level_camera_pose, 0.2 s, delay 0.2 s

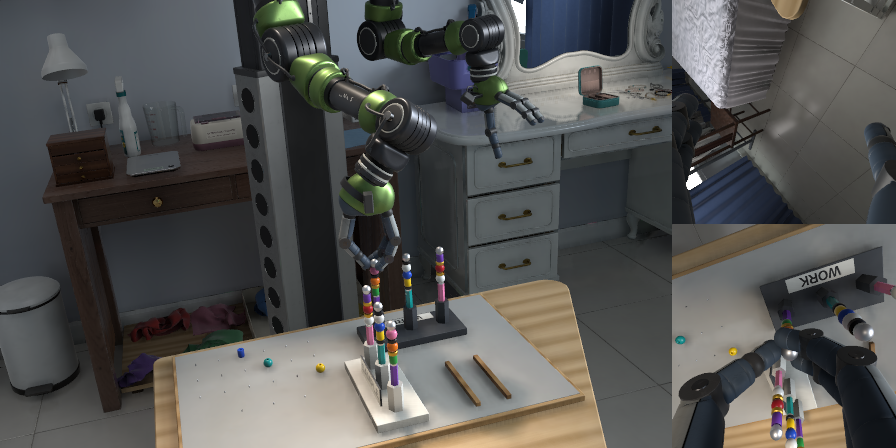R 17 500 1090, 0 100 0, 100 0 5, 0, tips 0 -10 145, 12 1 144, -12 12 147. L 358 424 1516, 38 76 -53, -40 65 64, 126, tips 0 75 145, 12 -74 147, -12 -74 147. Base. Camera 670, -3 37 93, 100 9 0
R504625523500600500600500505000t500500500i500500500m500500500 L589606629538576447460565564126t500500500i500500500m500500500 B500500500

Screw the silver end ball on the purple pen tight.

R504625523500600500600500498020t500489500i500519502m500511499
